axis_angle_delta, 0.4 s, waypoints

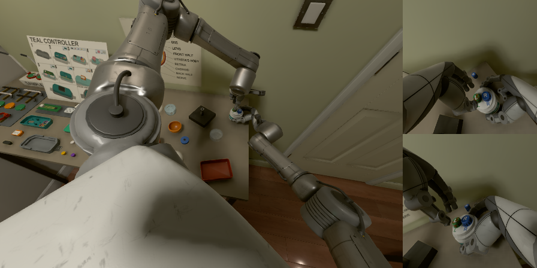R 617 365 27, -28 84 -47, 95 32 0, 65, tips 11 6 134, 26 87 135, 7 89 136, -11 47 60. L 607 380 95, 0 0 -100, -75 -67 0, 32, tips 15 -27 134, 25 -75 135, 7 -74 135, -11 -43 71. Base. Head 50 54. Camera 103 59 625, 37 45 -81, 77 -64 0

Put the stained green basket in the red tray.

right position: -0.1 0.0 -0.1; gripper: 5.0; thumb: 0.1 1.6 0.0; index: -0.1 -0.9 -0.1; middle: -0.1 -1.0 -0.2; ring: 0.0 0.0 0.0
left position: 0.0 -0.1 -1.8; gripper: 2.9; thumb: 0.0 -0.2 0.0; index: 0.0 0.1 0.0; middle: 0.0 0.1 0.0; ring: 0.0 -0.1 -0.1
base: 0.0 0.0 0.0
